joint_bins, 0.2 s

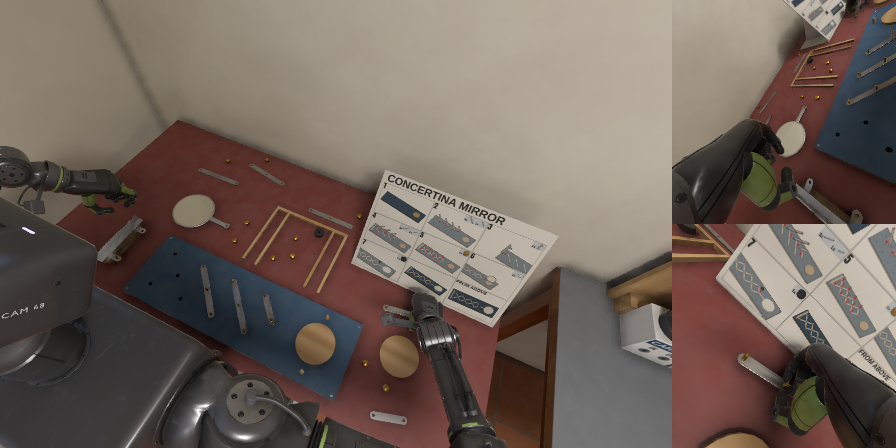R joints 55 86 -87 105 59 -24 29, 416 -430 -5, 0 0 -100, 99 14 0, 6, tips 17 30 106, 19 57 107, 7 44 71, -10 40 64, -21 40 58. L joints 111 115 -107 134 95 -61 -17, 292 359 160, 1 0 -100, -82 57 -1, 10, tips 18 -29 106, 18 -65 108, 6 -44 74, -10 -41 66, -21 -39 59. Torso joints 457. Base. Camera 77 -300 838, 52 18 -84, 41 -91 6

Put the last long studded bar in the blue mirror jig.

128 128 128 128 128 128 128 4 128 128 128 128 128 128 128 128 126 128 128 127 128 128 128 128 128 128 128 128 128 128 28 128 128 128 128 128 128 128 128 128 128 128 128 128 128 128 128 128 128 128
